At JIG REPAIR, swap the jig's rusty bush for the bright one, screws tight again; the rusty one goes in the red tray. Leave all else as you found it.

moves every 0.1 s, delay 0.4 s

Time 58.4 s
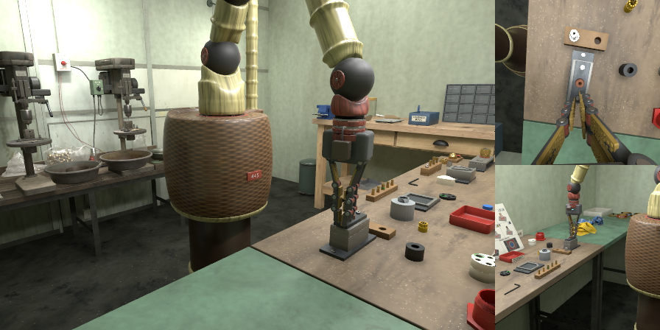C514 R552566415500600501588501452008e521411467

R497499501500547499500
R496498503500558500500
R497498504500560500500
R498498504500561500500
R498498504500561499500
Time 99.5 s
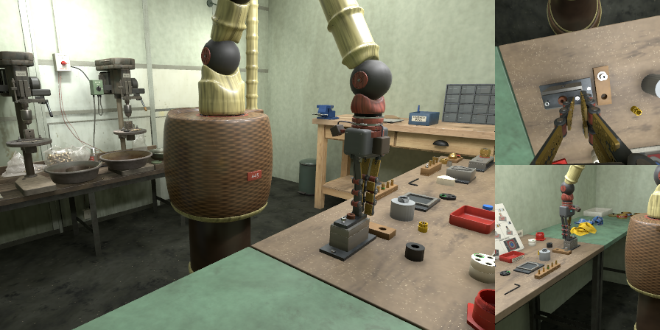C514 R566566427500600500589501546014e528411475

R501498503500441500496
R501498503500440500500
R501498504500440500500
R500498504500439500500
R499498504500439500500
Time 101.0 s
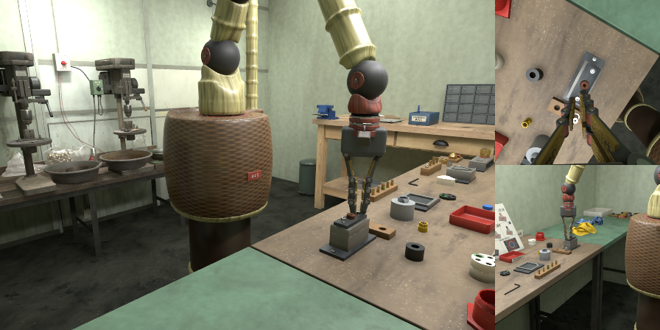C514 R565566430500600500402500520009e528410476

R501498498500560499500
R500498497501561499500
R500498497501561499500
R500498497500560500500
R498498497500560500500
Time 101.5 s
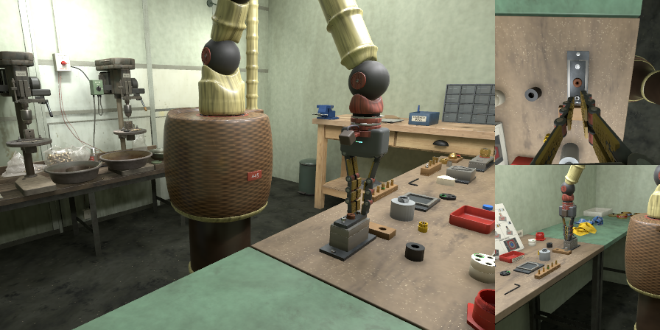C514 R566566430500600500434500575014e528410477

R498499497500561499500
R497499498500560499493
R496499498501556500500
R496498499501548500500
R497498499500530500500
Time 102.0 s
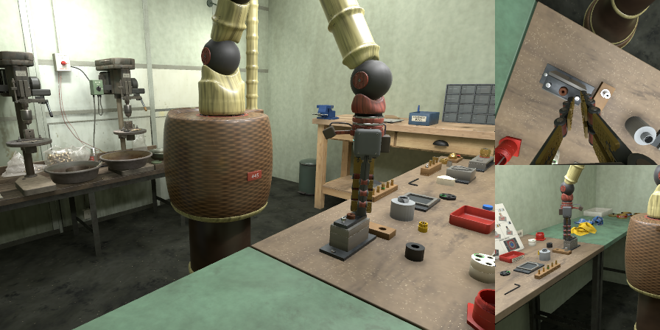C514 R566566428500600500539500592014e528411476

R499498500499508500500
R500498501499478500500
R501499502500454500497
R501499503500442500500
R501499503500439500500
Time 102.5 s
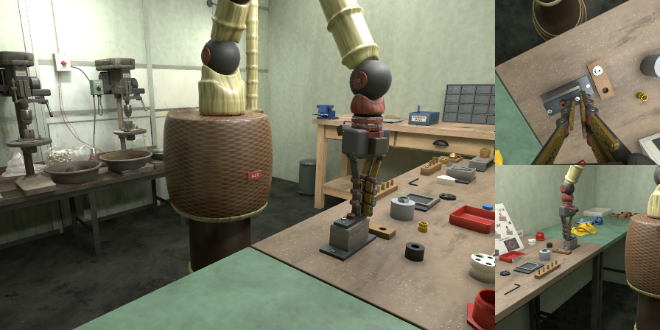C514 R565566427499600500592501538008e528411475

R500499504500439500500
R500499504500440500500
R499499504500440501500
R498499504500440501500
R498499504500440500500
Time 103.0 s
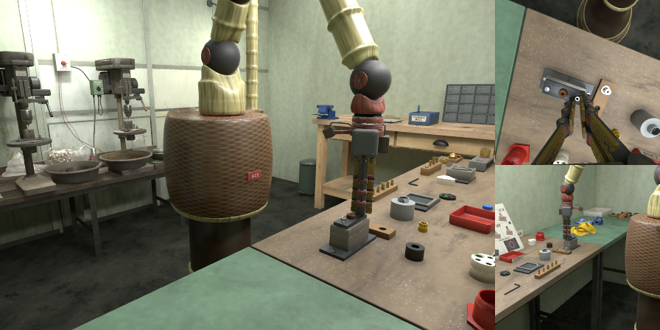C514 R566566428500600500529500596008e528411476

R497499504500440500500
R497499503500444500500
R497499502500452500506
R497499502500470500500
R498499502500491500500
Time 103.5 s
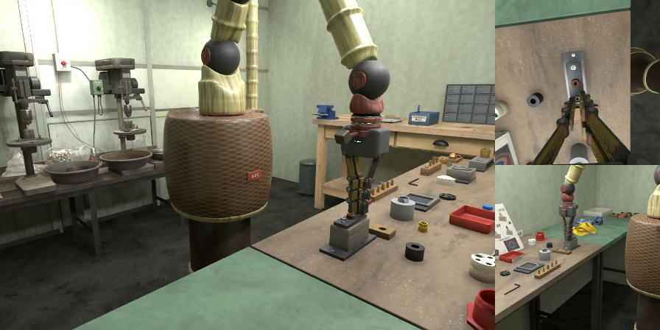C514 R566566429500600500428500569008e528410476

R500499501500521500500
R501499500500547500500
R502499499501559500500
R502498498501561499500
R501498497500561499500
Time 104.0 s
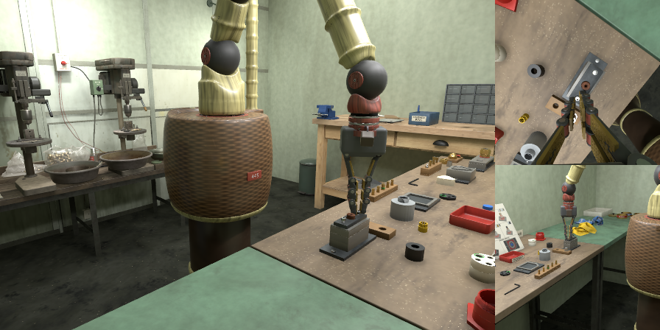C514 R565566430500600500403500523009e528410477

R500498497500560500500
R499498497500560500500
R499499497500561500500
R498499497500561499500
R497498497500560499493
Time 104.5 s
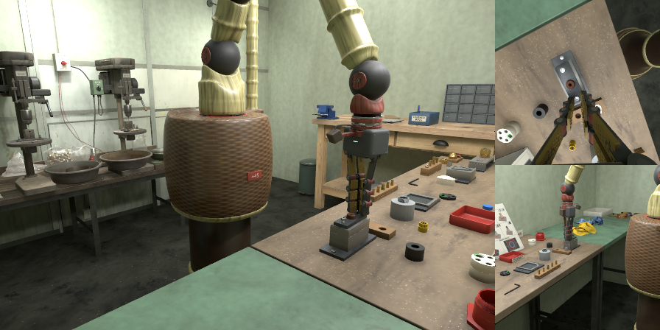C514 R566566429500600500473500596014e528411476

R496498498500556499500
R496498499500550500500
R497499500501531500500
hold
hold
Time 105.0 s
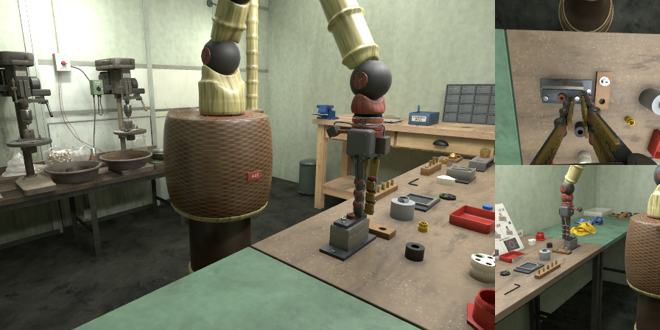C514 R566566427500600500574500567014e528411475

R499498500499500500500
hold
R499498500500500500497
R499498500500500500497
R499498500500500499497
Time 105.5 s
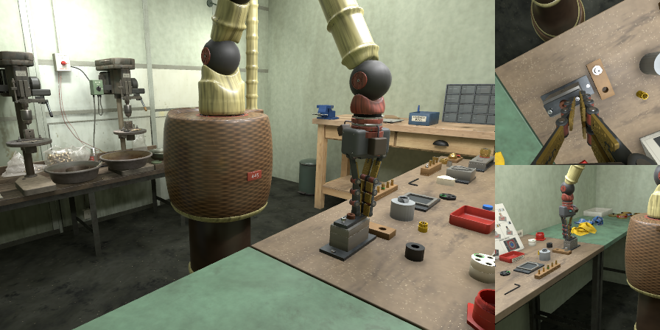C514 R565566427500600500593500536009e528411475

R499498500500500499497
R499498500500500500497
hold
R499498500500500500497
R499498500500496500500
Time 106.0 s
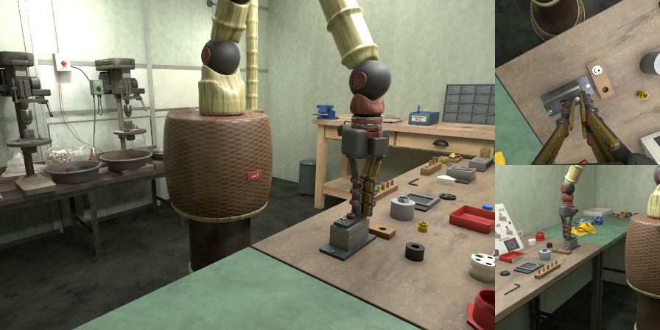C514 R565566427500600500594500535009e528411475

R500498501500475500500
R501498502500453500500
R501498503500442500500
R501498503500440500500
R500498504500440500500
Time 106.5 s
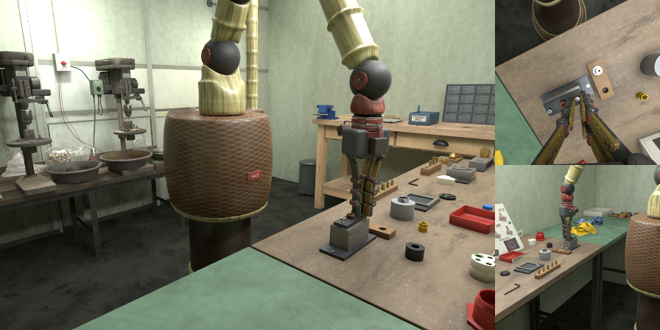C514 R566566427500600500587500549009e528411475

R500498504500440500500
R499498504500440500500
R498498504500439500500
R498498504500439500500
R497499504500441500500
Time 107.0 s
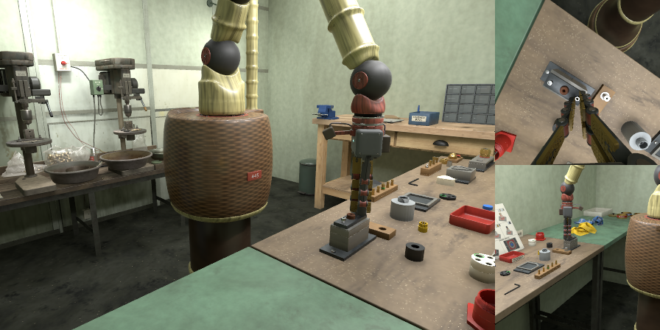C514 R566566428500600500497500600009e528411476

R497499503500445501500
R497499503500451501510
R497499502500469500505
R498499502500492500500
R500499501500522500500
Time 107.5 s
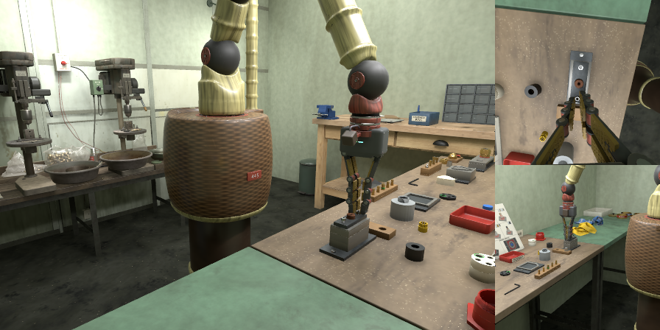C514 R565566429500600500410500544009e528410476

R501499500500546500500
R502499499500558499500
R502498498500561499500
R501498497500561499500
R500498497500560499500
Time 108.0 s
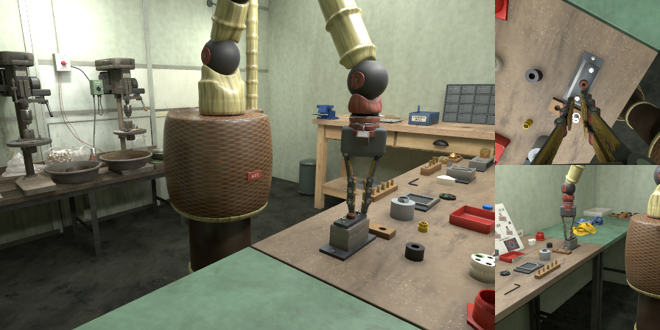C514 R565566430500600500408500540014e528410477

R499498497501560499500
R498498497501561500500
R497499497500561500500
R497499498500559500493
R497498498500555499500
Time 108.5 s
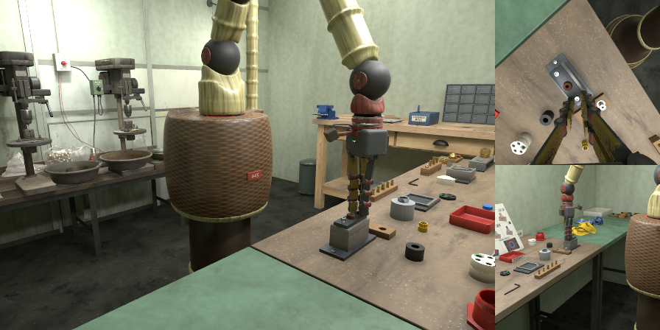C514 R566566429500600499495501600014e528411476

R497498498500549499500
R497499500500531500500
R498499501500508500500
R500499502500478500500
R501499503500454500500
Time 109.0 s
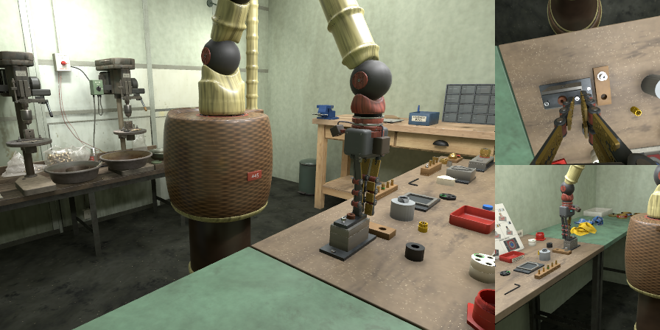C514 R566566427500600500589500546011e528411475

R501499503500442500497
R500499504500439500497
R500499504500439501497
R499499504500440501500
R498499504500440500500
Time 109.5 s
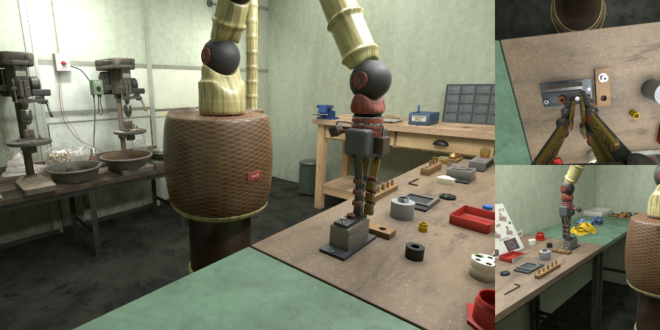C514 R566566427500600499568500573009e528411475

R498499504500440500500
R497499504500439501500
R496499503500440501500
R496499503500444500500
R496499502500452500505
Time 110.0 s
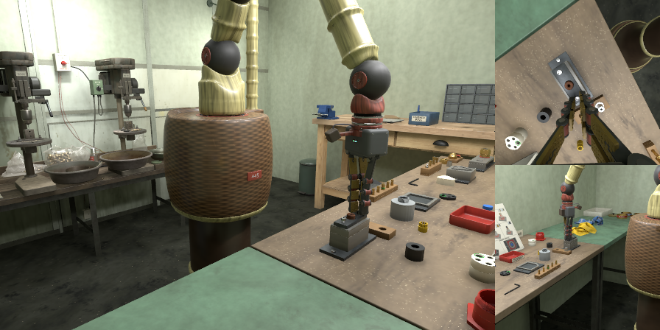C514 R566566429501600500464500593009e528411476

R497499501500470500500
R498499501500492501500
R500499500500522500500
R502499500500546500500
R502499498501558500500
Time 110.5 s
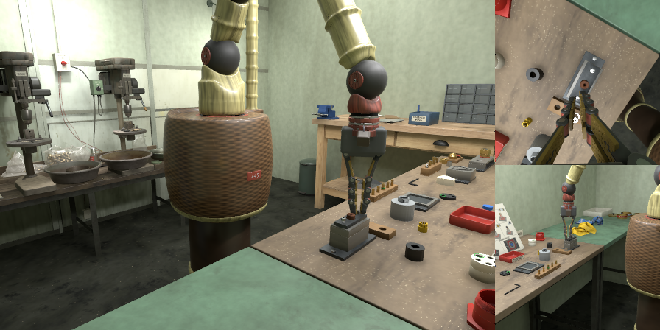C514 R565566430501600500403501522009e528410477

R502499497501561499500
R501499496500562499500
R499499496500562500500
R499498496500561500500
R499498497500560499500
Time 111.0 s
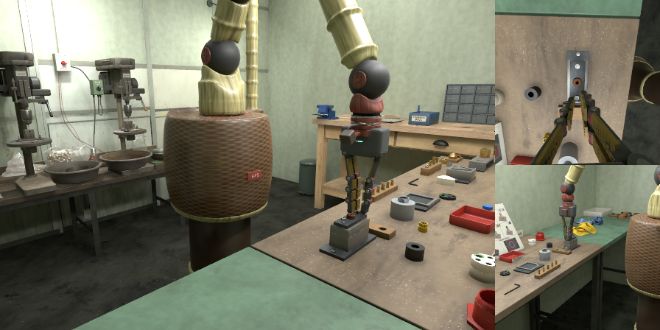C514 R566566429500600500442500582014e528411476

R498498498500560499500
R497498498500560500493
R497498498500557500500
R497499498500550499500
R497499499500531499500
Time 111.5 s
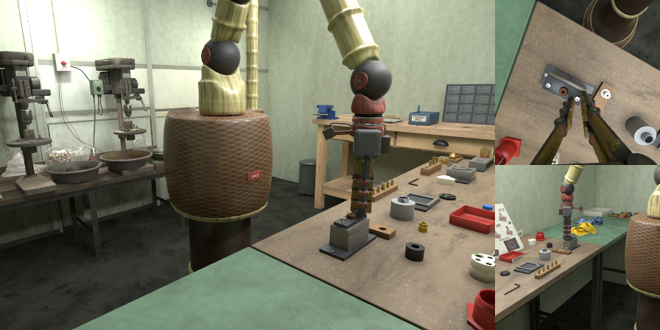C514 R566566428500600500538500592014e528411476

hold
hold
R499498501500500500500
hold
hold
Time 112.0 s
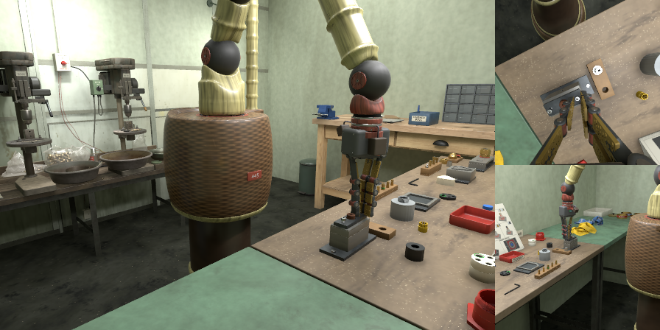C514 R565566427500600500593500536014e528411475

R500498501500475500500
R501498502500450501497
R501498503500440501500
R501498504500440500500
R500498504500440500500
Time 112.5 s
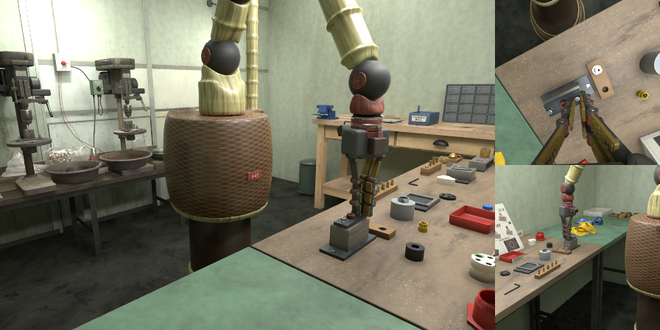C514 R566566427500600500588500548009e528411475

R499498504500440500500
R499498504500440500500
R498498504500440500500
R497498504500439501500
R497498503500440501500
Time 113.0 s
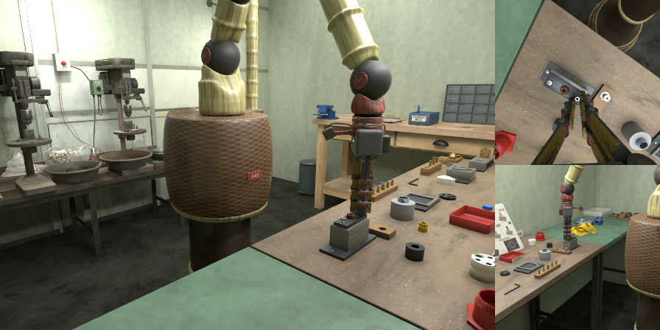C514 R566566428500600500508500600009e528411476

R497498503500444500500
R497498502500452500505
R497498502500470500500
R498498501500491500500
R500498501500522500500
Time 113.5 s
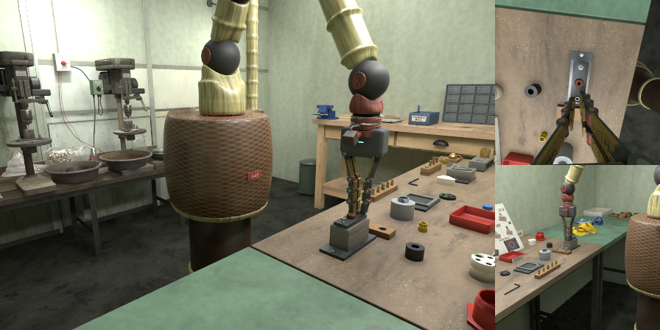C514 R565566430500600500410500544009e528410476

R501498500500547500500
R502499499500558500500
R502499498500560499500
R501498497500561499500
R500498496500561499500
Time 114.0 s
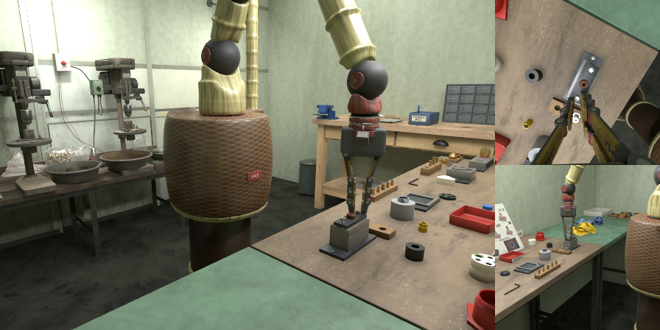C514 R565566430500600500408500540014e528410477

R499498497500560500500
R498498497501560500500
R498498497501560499500
R497499497500560499493
R496499498500556500500
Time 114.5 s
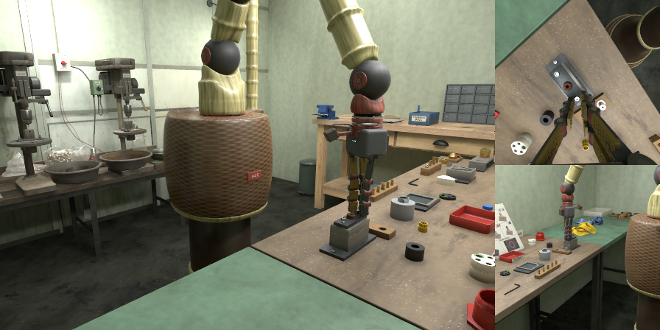C514 R566566428500600500495501600014e528411476

R496499499500549500500
R498498500500531500500
R499498501500508500500
R500498501500478500500
R501498502500453500500
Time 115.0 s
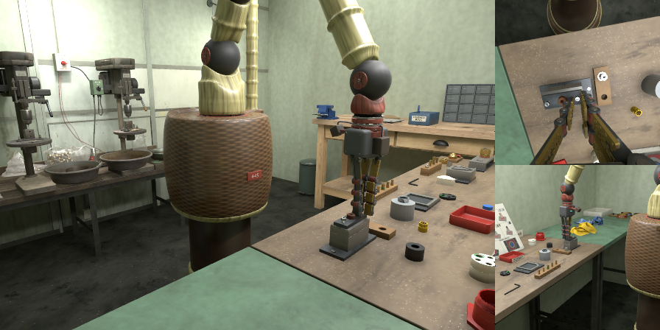C514 R565566427500600500589500546014e528411475

R501498503500442500500
R501498503500440500496
R500498504500440500500
R500498504500439500500
R499498504500439500500
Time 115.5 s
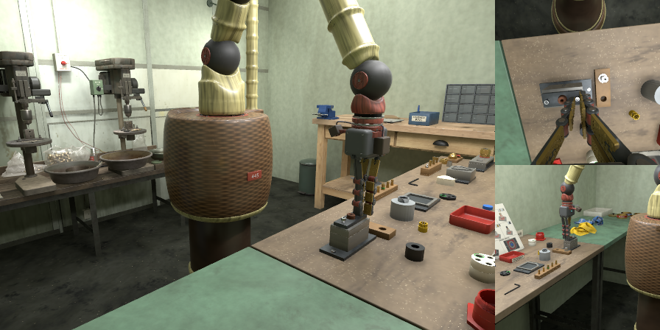C514 R566566427500600500559500580009e528411475

R498498504500440500500
R498498504500440500500
R497499504500440501500
R497499503500444501500
R497499503500452500510
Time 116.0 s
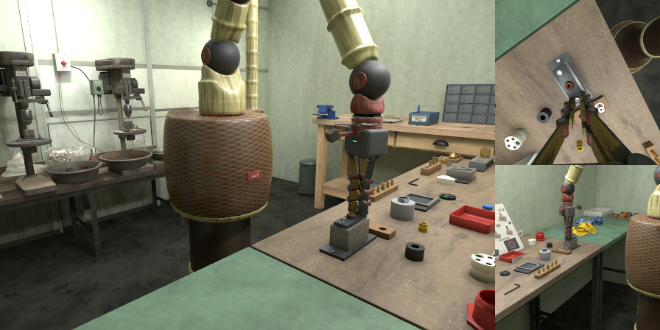C514 R566566429500600500454500589009e528410476

R497499502500470500505
R498499502500491500500
R500499501500521500500
R502498499500547499500
R502498498500559499500
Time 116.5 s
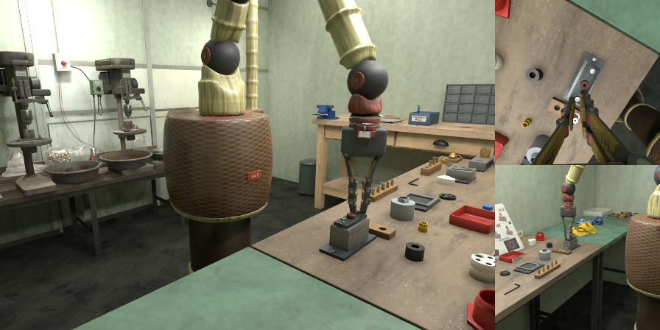C514 R565566430500600500403500523009e528410476

R501498498500560500500
R501498498500560500500
R500498497500561499500
R499498497500561499500
R498498497501560499500
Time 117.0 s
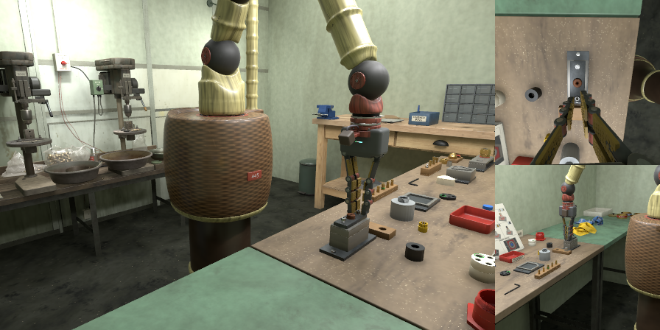C514 R566566429500600500434500575014e528410476

R498499497501560499500
R497499497500560500493
R496499498500557500500
R497498499500550500500
R497498500500531500500
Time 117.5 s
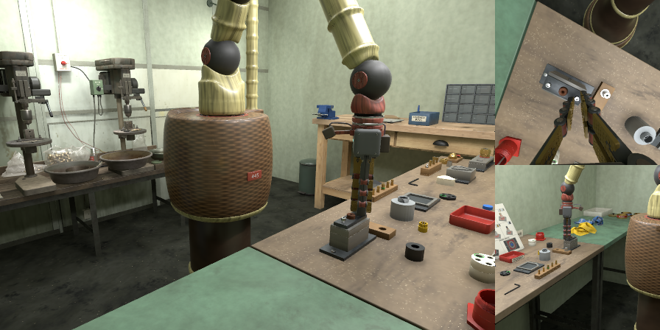C514 R566566428500600500549500587014e528411475

hold
hold
R499498500500500499496
hold
R499498500500500500500
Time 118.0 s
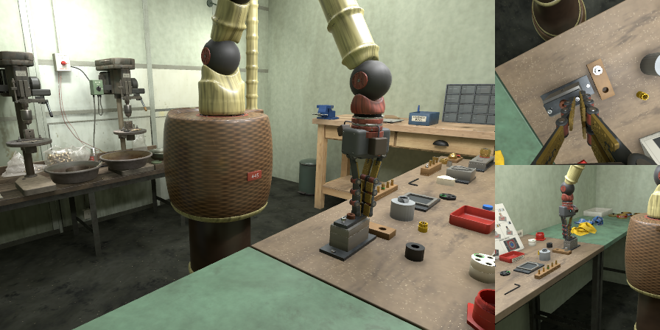C514 R565566427499600500593501536009e528411475

hold
hold
hold
hold
hold
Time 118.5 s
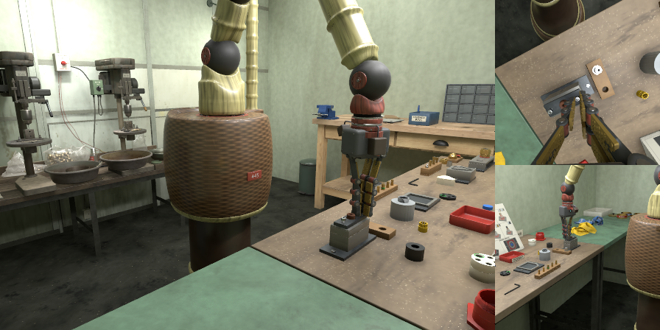C514 R565566427500600500594500535009e528411475

hold
R499497500
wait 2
R500497501500475500500
R501497502500450500500
R501497502500440500500
R501497503500440500500
R500497503499440500500
R500497504499440500500
R499498504500440500500
R498498504500440501500
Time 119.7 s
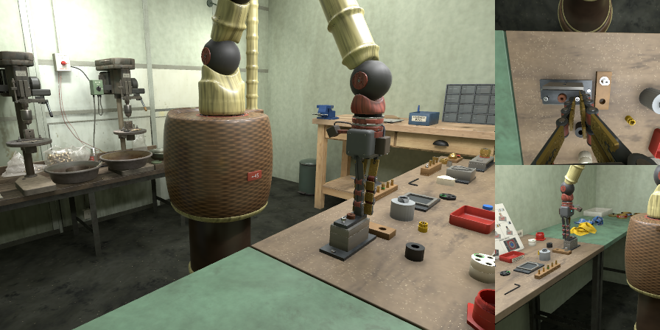C514 R566566427500600500550500587009e528411475

R497498503500440501500
R497498503500440501500
R496498502500444500500
R496498502500451500510
R497498501500470500505
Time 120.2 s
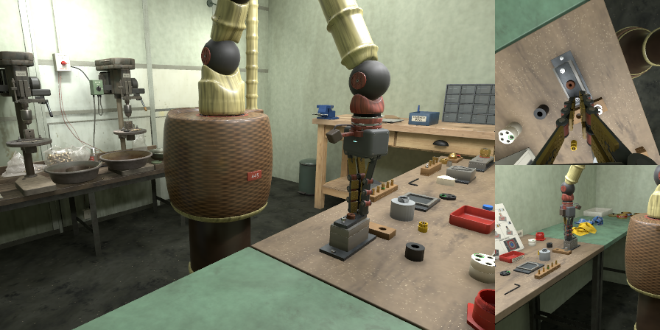C514 R566566429500600500454500589009e528411476

R498498501500492500500
R500498500500522500500
R501498500500546500500
R502498499500558500500
R502498498500560500500
